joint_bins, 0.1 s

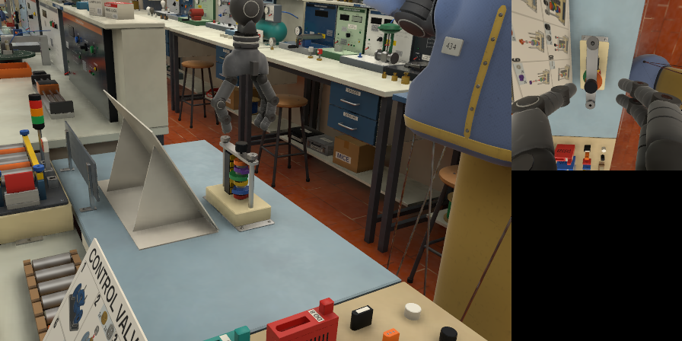R joints 125 39 -125 121 -67 17 -12, 654 -213 235, 0 0 -100, -100 1 0, 71, tips 0 -47 177, 15 46 178, -15 47 178. Torso joints 691. Base. Camera 1207 801 567, -47 -80 -37, -87 49 3

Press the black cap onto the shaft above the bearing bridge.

134 133 129 135 125 131 129 120 128 128 128 128 128 128 128 128 128 128 128 128 128
